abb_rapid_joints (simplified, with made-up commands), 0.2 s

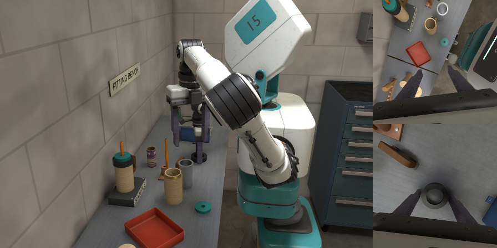R joints 108 86 -122 127 -97 78 30, 324 -369 16, 0 0 -100, 20 -98 0, 86. L joints 155 37 -108 111 -35 95 8, 287 140 353, 0 0 -100, -87 -50 0, 78. Torso joints 354. Base. Camera 161 956 748, 15 -91 -39, -99 -16 -1
T_ROB_R: MoveAbsJ [108.3,85.7,-122.1,126.7,-97.1,78.1,29.7], v10, fine, tool0;
T_ROB_R: g_MoveTo 86.0;
T_ROB_L: MoveAbsJ [154.8,37.0,-108.4,111.4,-35.3,95.1,8.3], v10, fine, tool0;
T_ROB_L: g_MoveTo 78.3;
Set_torso [354.0];
Set_base [0.0,0.0,0.0];

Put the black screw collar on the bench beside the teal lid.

T_ROB_R: g_MoveTo 74.6;
Set_base [-0.2,0.0,0.0];
